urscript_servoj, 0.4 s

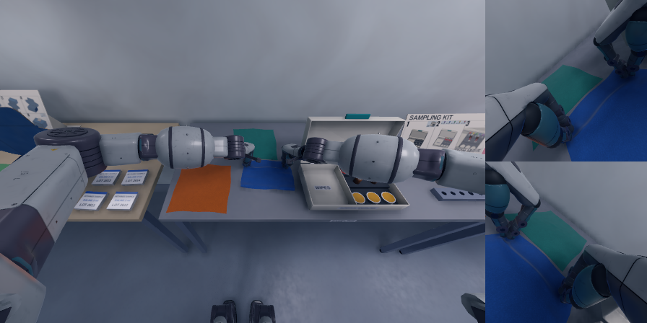R joints 82 57 -99 109 35 -46 64, 656 -223 21, 1 1 -100, 98 22 1, 0, tips 20 52 154, 30 62 155, 6 59 154. L joints 83 32 -99 103 32 -59 73, 668 -24 21, 1 0 -100, -95 31 -1, 0, tips 20 -52 153, 30 -62 155, 5 -60 154. Torso joints 547. Base. Head 0 50. Camera 132 0 672, 64 0 -77, 0 -100 0
servoj([1.4318, 0.9966, -1.7341, 1.9068, 0.6045, -0.8102, 1.1145]) # right
rq_move(255) # right
set_thumb([0.020, 0.052, 0.154]) # right
set_index([0.030, 0.062, 0.155]) # right
set_middle([0.006, 0.059, 0.154]) # right
servoj([1.4429, 0.5564, -1.7342, 1.7981, 0.5584, -1.0242, 1.2663]) # left
rq_move(255) # left
set_thumb([0.020, -0.052, 0.153]) # left
set_index([0.030, -0.062, 0.155]) # left
set_middle([0.005, -0.060, 0.154]) # left
set_torso([0.547])
set_base([0.000, 0.000, 0.0000])
set_head([-0.0003, 0.8731])

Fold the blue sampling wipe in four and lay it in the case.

servoj([1.4387, 1.0071, -1.7276, 1.9266, 0.6084, -0.8244, 1.1121]) # right
rq_move(254) # right
set_thumb([0.025, 0.084, 0.140]) # right
set_index([0.028, 0.040, 0.145]) # right
set_middle([0.007, 0.051, 0.149]) # right
servoj([1.4502, 0.5648, -1.7274, 1.8183, 0.5646, -1.0389, 1.2646]) # left
rq_move(254) # left
set_thumb([0.025, -0.083, 0.140]) # left
set_index([0.028, -0.041, 0.145]) # left
set_middle([0.007, -0.051, 0.149]) # left
set_base([0.000, 0.000, -0.0001])
set_head([-0.0016, 0.8731])
